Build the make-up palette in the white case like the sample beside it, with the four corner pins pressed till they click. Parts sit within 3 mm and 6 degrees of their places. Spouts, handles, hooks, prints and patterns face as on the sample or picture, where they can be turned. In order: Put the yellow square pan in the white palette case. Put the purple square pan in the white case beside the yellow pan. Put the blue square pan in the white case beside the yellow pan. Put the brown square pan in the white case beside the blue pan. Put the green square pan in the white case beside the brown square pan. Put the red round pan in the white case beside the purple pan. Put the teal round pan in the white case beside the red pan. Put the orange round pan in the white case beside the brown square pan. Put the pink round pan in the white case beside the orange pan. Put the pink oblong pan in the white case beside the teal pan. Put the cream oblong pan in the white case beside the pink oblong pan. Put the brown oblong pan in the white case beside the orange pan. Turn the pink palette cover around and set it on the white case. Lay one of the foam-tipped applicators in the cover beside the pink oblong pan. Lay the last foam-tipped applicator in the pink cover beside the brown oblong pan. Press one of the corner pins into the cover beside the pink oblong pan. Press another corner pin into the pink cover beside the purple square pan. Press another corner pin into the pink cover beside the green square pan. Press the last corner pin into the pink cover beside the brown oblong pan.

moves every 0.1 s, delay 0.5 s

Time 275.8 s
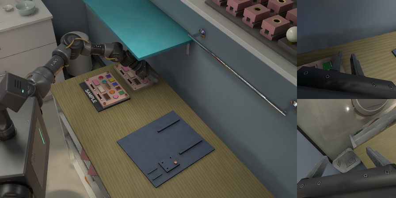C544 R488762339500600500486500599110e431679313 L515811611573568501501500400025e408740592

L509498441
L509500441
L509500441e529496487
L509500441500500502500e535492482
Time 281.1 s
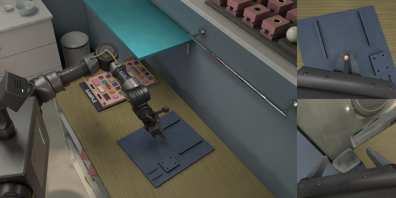C544 R488762339500600500486500599110e431679313 L521811512548588506513500401012e457726552

L478500557e458502531
L478500557500497500500e456504529
L477500558e454505527
L477500558500497500500
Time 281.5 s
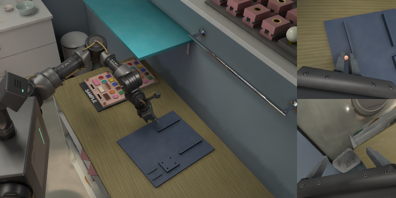C544 R488762339500600500486500599110e431679312 L513811532548588507516500401012e442727570

L477500558500497500500
L478500556500497500500
L478500556501497500500
L478500555
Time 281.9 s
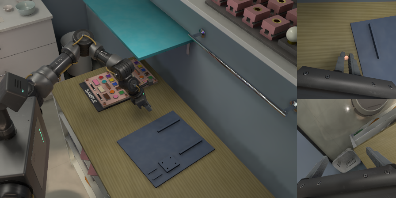C544 R488762339500600500486500599110e431679313 L503811557547588509519500402012e425729583

L480501550500498500500
L483501543500497500500e478503505
L488504532
L492505522501498500500
